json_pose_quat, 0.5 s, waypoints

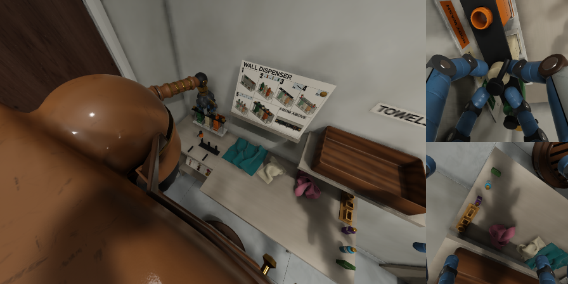R 487 -454 468, 0 0 -100, 0 100 0, 195, tips 0 -110 179, 109 0 179, 0 109 179, -109 0 179. L 654 680 214, 21 4 -98, -75 -63 -19, 40, tips 0 30 179, 30 0 178, 0 -30 179, -29 0 179. Base. Head 45 53. Camera 87 53 945, 42 42 -80, 71 -70 0
{"right": {"position": [0.487, -0.454, 0.468], "rotation": [0.001, 0.000, -1.000, 0.000], "gripper": 0.195, "thumb": [0.000, -0.110, 0.179], "index": [0.109, 0.000, 0.179], "middle": [0.000, 0.109, 0.179], "ring": [-0.109, 0.000, 0.179]}, "left": {"position": [0.654, 0.680, 0.214], "rotation": [0.064, -0.898, 0.426, -0.086], "gripper": 0.040, "thumb": [0.000, 0.030, 0.179], "index": [0.030, 0.000, 0.178], "middle": [0.000, -0.030, 0.179], "ring": [-0.029, 0.000, 0.179]}, "base": [0.000, 0.000, 0.000], "head": [0.790, 0.930]}

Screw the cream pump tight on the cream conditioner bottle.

{"left": {"position": [0.653, 0.679, 0.200], "rotation": [0.065, -0.898, 0.427, -0.087]}}
